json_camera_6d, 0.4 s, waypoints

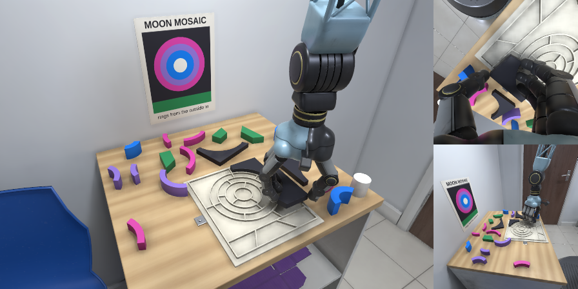R 174 100 600, 0 83 56, -95 -17 25, 54, tips 0 -46 176, 30 37 178, 0 31 178, -30 38 178. Base. Camera 470, -1 -84 -55
{"arm": {"position": [0.174, 0.100, 0.600], "rotation": [-0.301, 0.531, -0.792, -0.954, -0.169, 0.249], "gripper": 0.054, "thumb": [0.000, -0.046, 0.176], "index": [0.030, 0.037, 0.178], "middle": [0.000, 0.031, 0.178], "ring": [-0.030, 0.038, 0.178]}, "base": [0.000, 0.000, 0.000]}

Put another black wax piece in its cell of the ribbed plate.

{"arm": {"position": [0.173, 0.102, 0.602], "rotation": [-0.300, 0.533, -0.791, -0.954, -0.169, 0.248], "gripper": 0.039, "thumb": [0.000, -0.035, 0.174], "index": [0.030, 0.031, 0.177], "middle": [0.000, 0.024, 0.176], "ring": [-0.030, 0.031, 0.177]}, "base": [0.000, 0.000, 0.000]}
